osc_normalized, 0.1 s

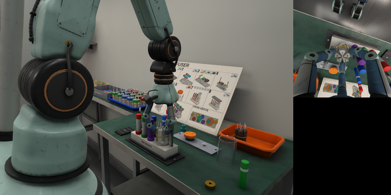R 284 4 93, 1 0 -100, 24 97 0, 38, tips 0 -26 146, 24 14 146, -24 14 146. Base. Camera -169 -441 360, 63 73 -25, 76 -65 0

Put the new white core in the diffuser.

[0.000, 0.000, 0.003, 0.000, 0.000, 0.000, 0.46, 0.000, -0.068, 0.020, 0.091, 0.057, 0.035, -0.092, 0.054, 0.034, 0.000, 0.000, 0.000]
